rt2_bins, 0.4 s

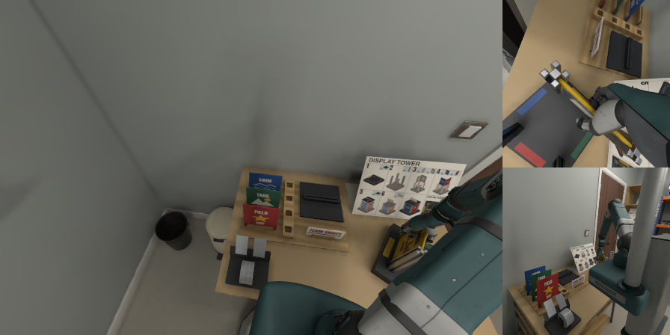R 471 -325 194, -22 -56 -80, 29 75 -60, 8, tips 22 46 121, 23 68 92, 5 71 98. Base. Head 18 50. Camera 14 196 937, 61 20 -77, 30 -95 0

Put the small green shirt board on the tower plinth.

0 128 128 127 128 128 128 197 123 120 130 128 128 128 128 129 128 128 128 128 128 128
